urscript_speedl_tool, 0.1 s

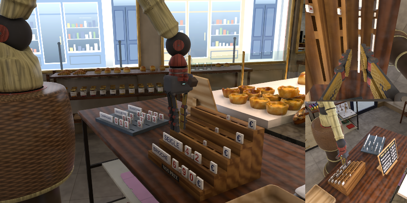R 85 318 885, 1 100 0, -85 1 -52, 21. Base. Camera 473, -1 25 97, 100 2 0

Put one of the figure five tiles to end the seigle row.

speedl(in_tool([-0.223, -0.037, 0.024, -0.02, -0.03, -0.17]), a=5)
rq_move(214)
set_base([0.000, 0.000, 0.00])
